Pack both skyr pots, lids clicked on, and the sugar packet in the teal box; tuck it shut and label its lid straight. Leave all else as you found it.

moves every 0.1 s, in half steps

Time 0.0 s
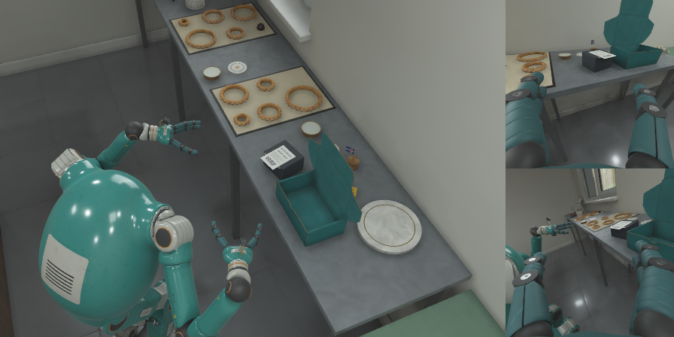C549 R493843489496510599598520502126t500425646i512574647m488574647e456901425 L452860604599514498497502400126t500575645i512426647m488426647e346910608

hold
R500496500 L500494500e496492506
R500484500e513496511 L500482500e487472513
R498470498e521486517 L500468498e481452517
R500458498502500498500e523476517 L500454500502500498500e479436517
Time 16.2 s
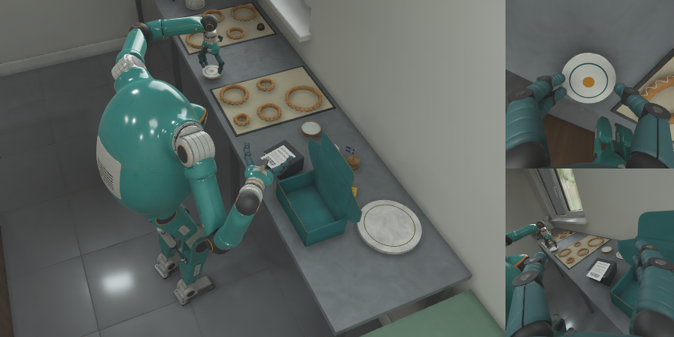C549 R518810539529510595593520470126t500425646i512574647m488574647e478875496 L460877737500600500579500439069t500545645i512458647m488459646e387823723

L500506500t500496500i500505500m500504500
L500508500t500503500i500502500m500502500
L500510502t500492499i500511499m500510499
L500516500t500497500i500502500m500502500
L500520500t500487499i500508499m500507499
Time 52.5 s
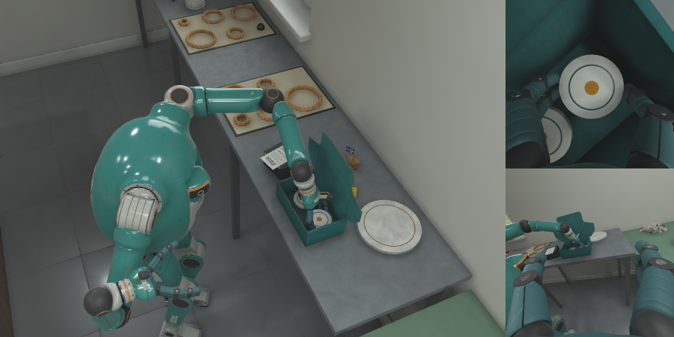C549 R458810432588510547545520413126t500425646i512574647m488574647e400875430 L566882525534593486461500408091t500558646i512449647m488451647e523810602

Lt500498500
hold
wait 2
L500498500t500499500
L500494500
L500474500
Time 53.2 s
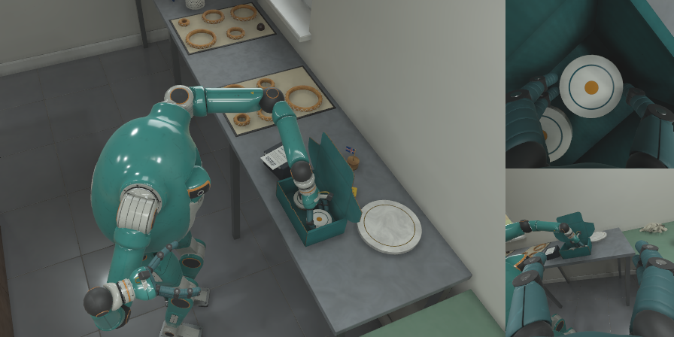C549 R458810432588510547545520413126t500425646i512574647m488574647e400875430 L566881525534593486461500408092t500556645i512446647m488446647e523809602

L500452500t500499500
L500432500
L500420500
L492414498
L484418493e494448502
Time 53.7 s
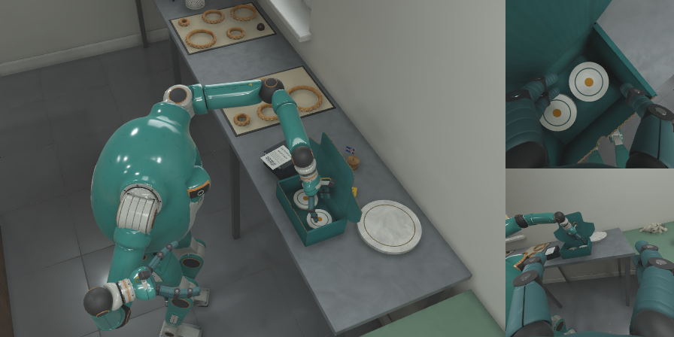C549 R458810432588510547545519413126t500425646i512574647m488574647e400875430 L565861525534593485461500408092t500555645i512446647m488446647e522800604

L480434493
L482452493
L490476495
L498492498
hold
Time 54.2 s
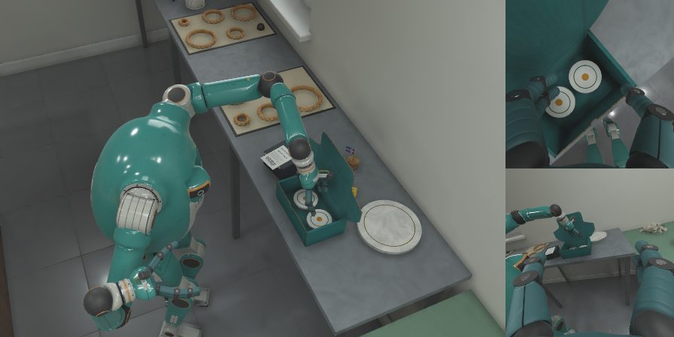C549 R458810432588510547545520413126t500425646i512574647m488574647e400875430 L562853524534593486462500408092t500555645i512446647m488446647e521793604

hold
Rt500504500i500496500m500496500 L476492499498502496500
Rt500512500i500488500m500488500 L450484497496502494500t500496500i500503500m500503500
L426474498497502490500t500498500i500501500m500501500
Rt500510499i500490499m500490499 L414470497497502488500t500496500i500503500m500503500
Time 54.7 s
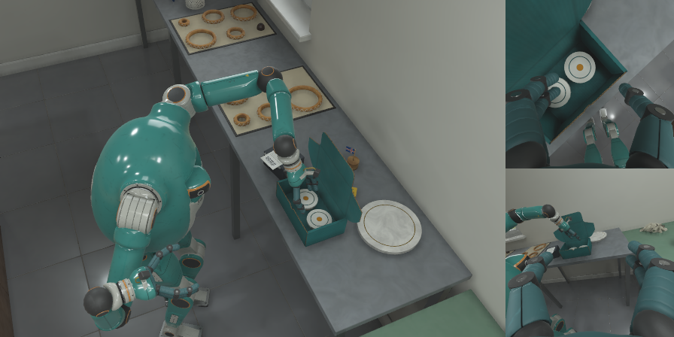C549 R458810432588510547545519413109t500436646i512562647m488562647e400875430 L551849523540590483460500408088t500553645i512447647m488447647e520790607

Rt500507499i500490499m500490499 L424474498496502492500t500501500i500501500m500500499
Rt500506500i500489500m500489500 L444482499496500494500t500501500i500499500m500500499
Rt500506500i500488500m500488500 L472492501i500499500m500499500
Rt500506500i500487500m500487500 L492498500500500500500
Rt500508500i500488500m500488500
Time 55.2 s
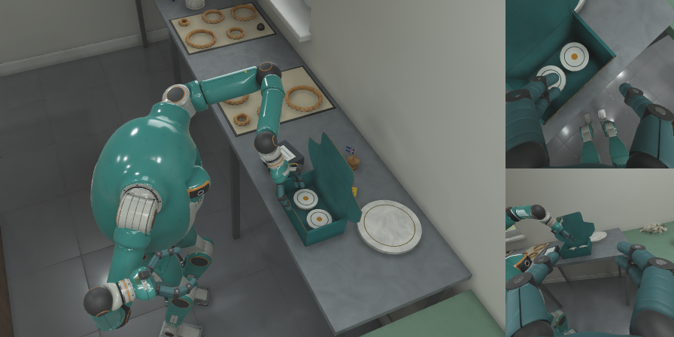C549 R458810432588510547545520413082t500446645i512545646m488545646e400875430 L541846523543588481460500408089t500553645i512448647m488447646e519787609

Rt500508500i500488500m500488500
Rt500509500i500488500m500488500 L500500500
Rt500509500i500488500m500488500 B501501499
Rt500509500i500488500m500488500 B509502490
Rt500510500i500495500m500495500 B523505473
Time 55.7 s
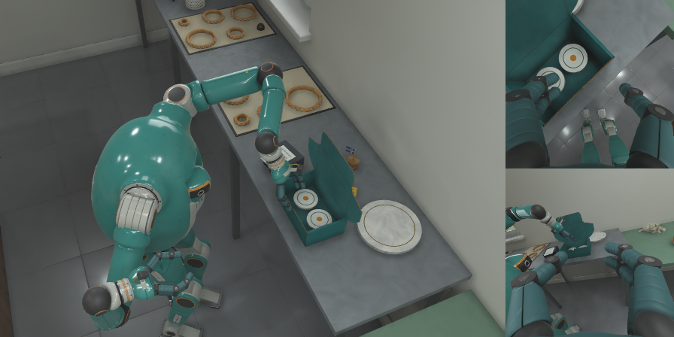C549 R457810432589510545543519412052t500459646i512528647m488528647e400875431 L542845521543588480458500409089t500553645i512448647m488447647e521787608

Rt500512500i500495500m500495500 B538507455
Rt500512500i500497500m500497500 B548508444
Rt500505500i500499500m500499500 B552509441
Rt500506499i500493499m500493499 B548508445
Rt500503500i500499500m500499500 B537506456
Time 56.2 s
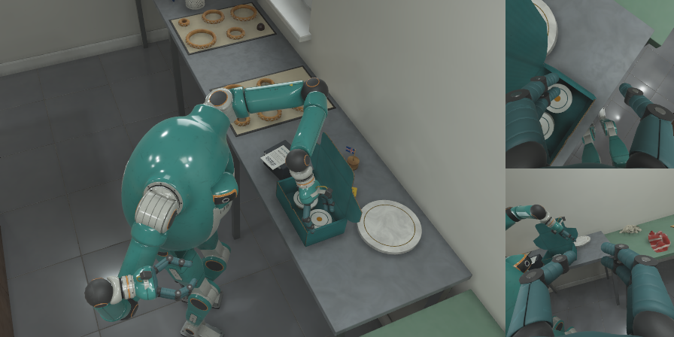C549 R463810427596510527524520405034t500472645i512523646m488523646e404875437 L563846497538588472441500419089t500553645i512448647m488447647e557787588

Rt500506499i500496499m500496499 B521504475
Rt500502500i500502500m500502500
Rt500501500
hold
hold
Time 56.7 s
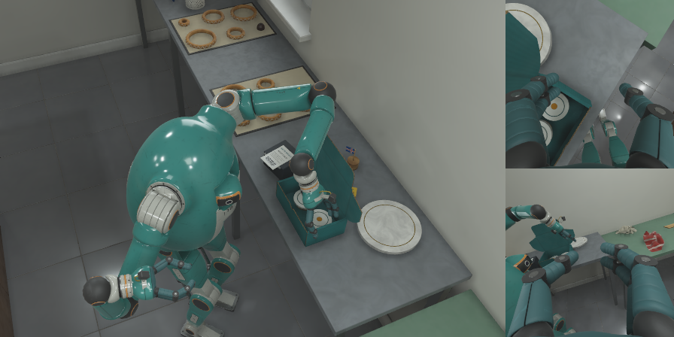C549 R461810426597510524522519404032t500475645i512524646m488524646e405875439 L564845494537588471439500421089t500553645i512448647m488447647e564786582

hold
hold
hold
hold
hold
hold
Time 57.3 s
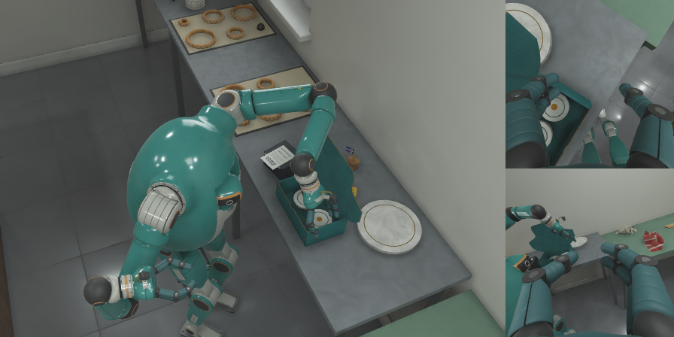C549 R462810426597510524522519404032t500475645i512524646m488524646e405875439 L564846494537588471439500421089t500553645i512448647m488447647e564787582

L516484495504492502500
L533464488508484504500
L553442483510478507500
L569430484510472509500
L583424488508468508500
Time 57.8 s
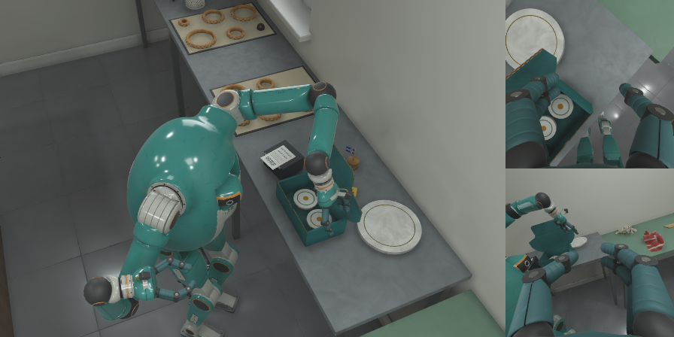C549 R462810426597510524522520404032t500475645i512524646m488524646e405875438 L575834491536591483452503412089t500553645i512448647m488447647e562782576

L590430497503466510500
L599442515493470512500
L602458535483476509500
L597484561474482509500
L586510581468488506500
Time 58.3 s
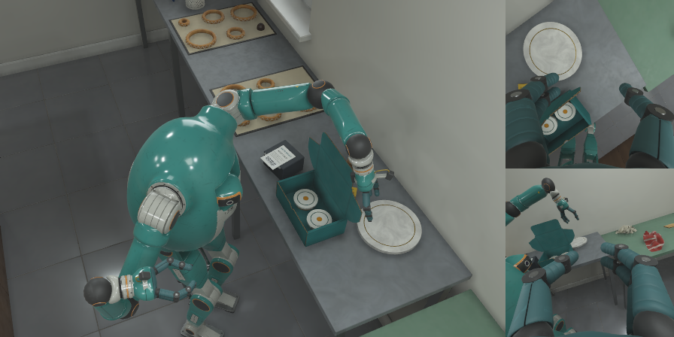C549 R462810426597510524522520404032t500475645i512524646m488524646e405875439 L600821497531594482475490404089t500554645i512448647m488447647e562781579

L561532595476494505500
L535546600486498505500
L511556599496500508500
L497564598506500508500
L485566595514502507500e484512573
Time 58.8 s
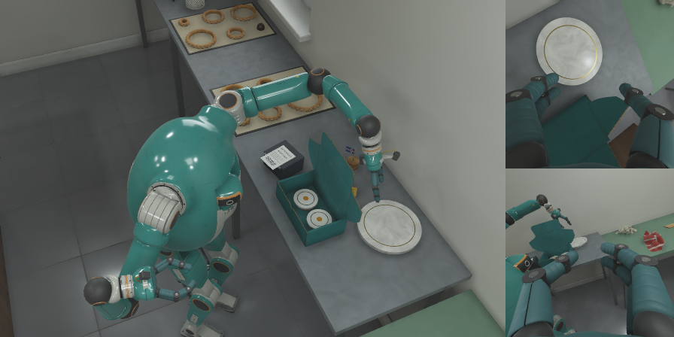C549 R462810426597510524522520404032t500475645i512524646m488524646e405875439 L609834523525593473479478405089t500553645i512448647m488447647e563790607

L479568593516502507500
L473570591520502507500
L469572588522502509500
L469572584520502509500
L472576583520502507500
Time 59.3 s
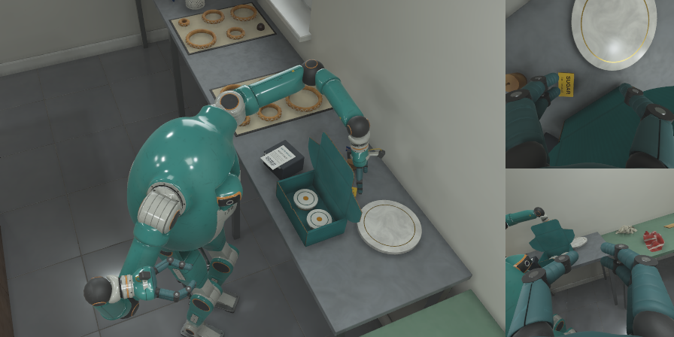C549 R462810426597510524522520404032t500475645i512524646m488524646e405875439 L601853548518598489478493403089t500553645i512448647m488447647e558793622

L474578575518502505500
L479576563516502505500
L486562539510502505500
L493546520
L498526508502500502500
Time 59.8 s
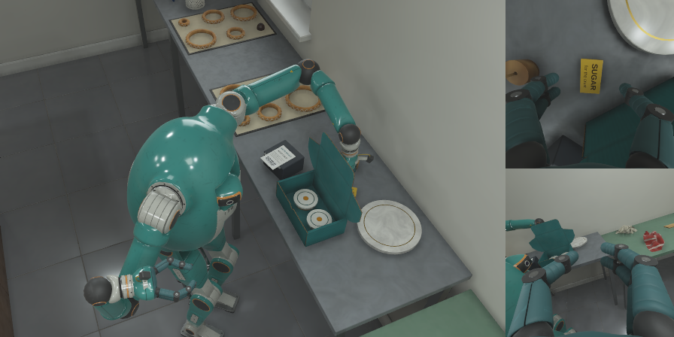C549 R462810426597510524522520404032t500475645i512524646m488524646e405875439 L597871562515599499476503403089t500553645i512448647m488447647e556799629

L500510504
L500502500
hold
hold
hold
L500518496t500491500i500508500m500509500
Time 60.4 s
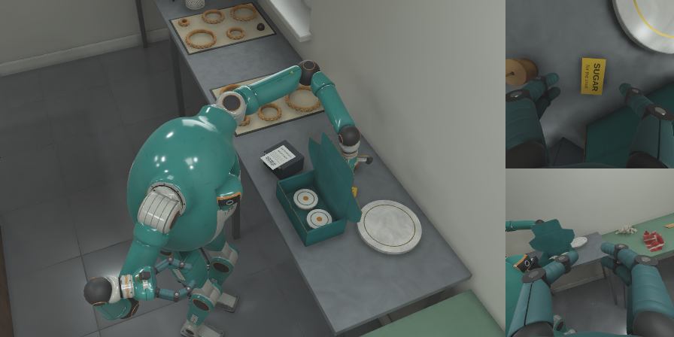C549 R462810426597510524522519404032t500475645i512524646m488524646e405875439 L596873563514599500476503403089t500553645i512448647m488447647e556799629

L500536494500502500500t500487500i500512500m500512500
L500544494i500512500m500512500e506514492
L500542494i500512500m500512500e507512490
L500538496t500497500i500512500m500512500
L500532500t500497500i500512500m500512500
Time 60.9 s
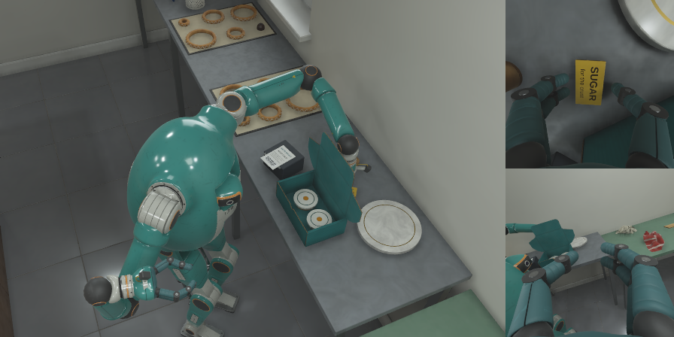C549 R462810426597510524522520404032t500475645i512524646m488524646e405875439 L597882561514599500475503403062t500541646i512462647m488462647e558803626

L500520502t500489500i500512500m500511500
Lt500488500i500505500m500505500
L500506500t500488500i500505500m500505500
Lt500495500m500505500
Lt500498499i500503499m500503499
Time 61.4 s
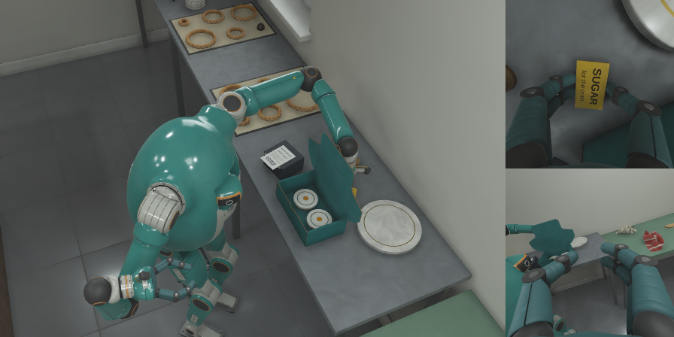C549 R462810426597510524522520404032t500475645i512524646m488524646e405875439 L597885561514599500475503403043t500532646i512473647m488472646e558804626

Lt500497499i500505499m500504499
Lt500496499
Lt500495499i500505499
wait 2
L500488500
L502472500500502500500
L504452494
L507440488500504502500
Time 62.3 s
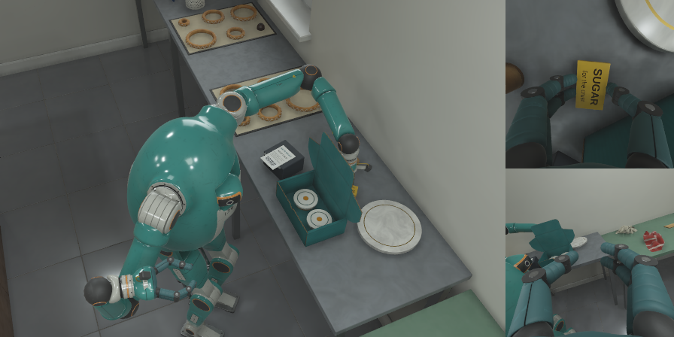C549 R462810426597510524522519404032t500475645i512524646m488524646e405875438 L597881561514599499474503403042t500532645i512474647m488473646e557802627

L515422477498506506500
L524410463496510508500
L529404449495514512500
L533406440495518512500
L530412429493520510500
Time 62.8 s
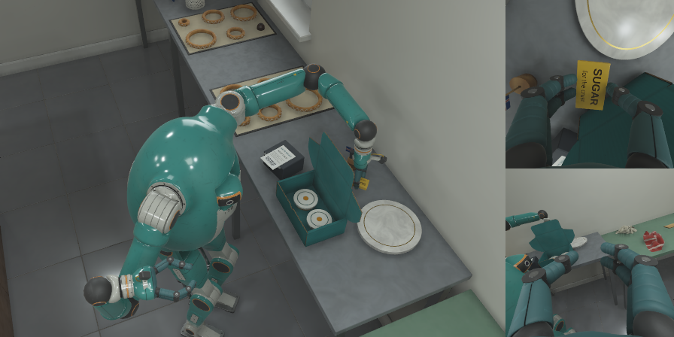C549 R462810426597510524522519404032t500475645i512524646m488524646e405875439 L603856550506600495464497407041t500532645i512474647m488473646e561796617

L522416421496520506500
L513420415498520500500e514468419
L505424410498520496500e508464418
L497428408498520492500
L493434407499520490500
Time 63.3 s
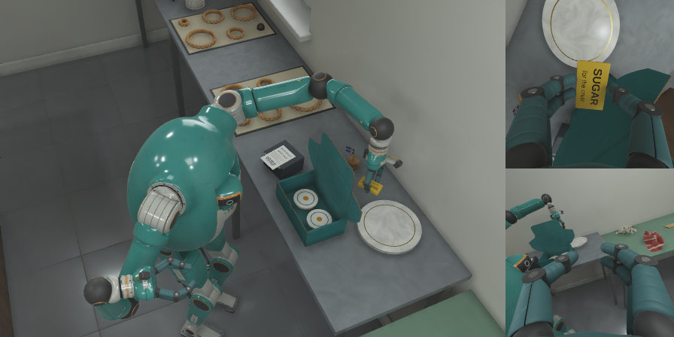C549 R462810426597510524522519404032t500475645i512524646m488524646e405875439 L606836530504600492449495414041t500532645i512474647m488473646e564788595

L487436403499520488500
L479444403501520486500
L459460404501518486500
L439484411501512490500
L422514428502506494500
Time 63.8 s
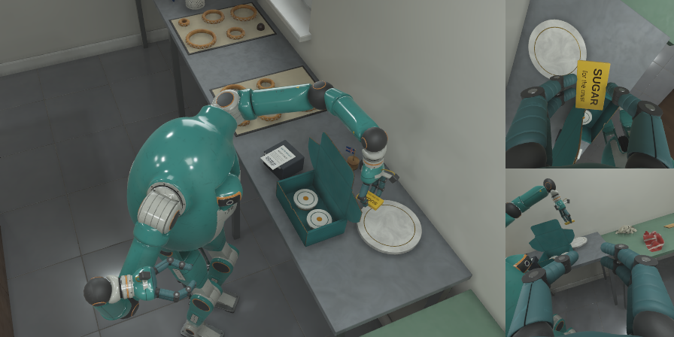C549 R462810426597510524522520404032t500475645i512524646m488524646e405875439 L597822501514599490434502425041t500532645i512474647m488473646e562781575

L411538447502502496500
L406558467502498500500
L407568481502494502500
L414570491502492504500
L424566498502492504500
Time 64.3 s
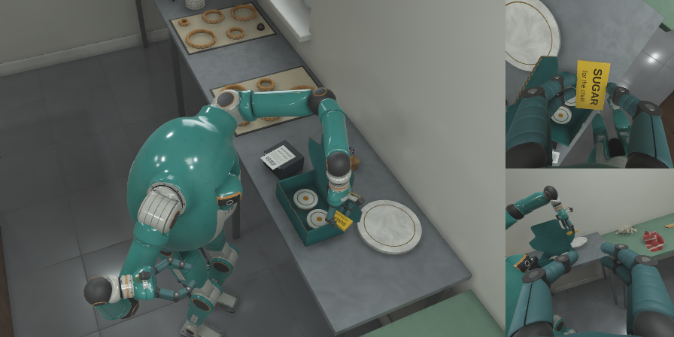C549 R462810426597510524522520404032t500475645i512524646m488524646e405875439 L573837493515599493436504423041t500532645i512474647m488473646e562785572

L442552501502492504500
L460536502500494504500
L480518501
L494506502
hold
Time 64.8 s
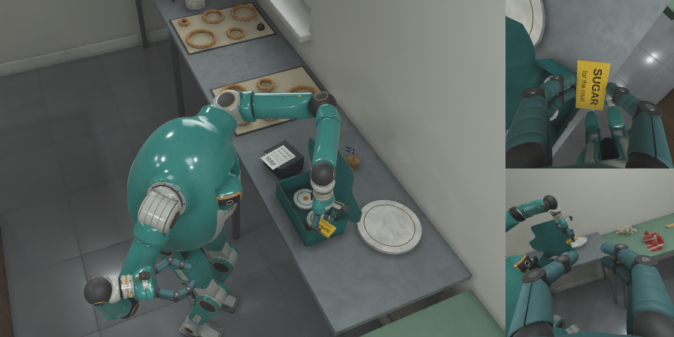C549 R462810426597510524522519404032t500475645i512524646m488524646e405875439 L563846493513599494439503421041t500532645i512474647m488473646e563788571

hold
hold
B498498506
B496494516
B494489528
B492484539
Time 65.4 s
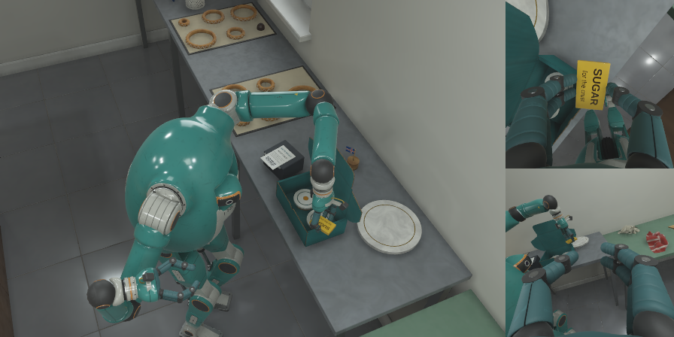C549 R465810425595510528526519405032t500475645i512524646m488524646e407875435 L563846497513599494442503418041t500532645i512474647m488473646e559788575

L498500498502500500500 B490481549
L500500498 B488478558
B487475565
B486472571
B485470576
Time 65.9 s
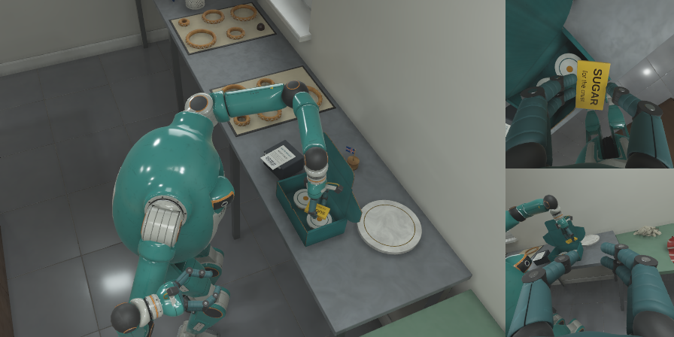C549 R477810421588510546544519412032t500475645i512524646m488524646e421875417 L560846510514599498459503409041t500532645i512474647m488473646e538788587

B484469579
B484469579
B485470577
B486471574
B486472570
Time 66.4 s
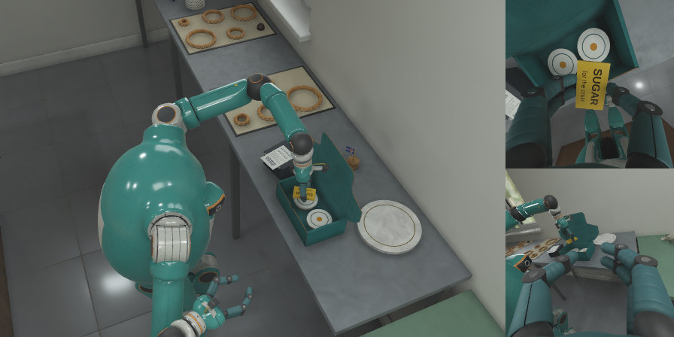C549 R499810419569510572569519431032t500475645i512524646m488524646e444875399 L549845530514599502490503401041t500532645i512474647m488473646e508788595

B487475565
B488478556
B490482547
B492486537
B495490526
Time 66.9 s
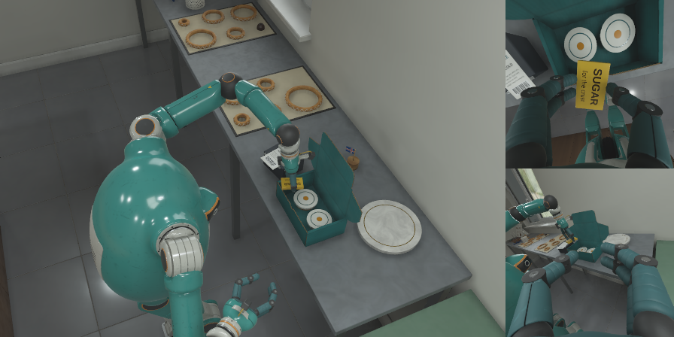C549 R512810421553510584582520446032t500475645i512524646m488524646e463875391 L540846540513599505510504401041t500532645i512474647m488473646e486788596

B497495514
hold
hold
hold
hold
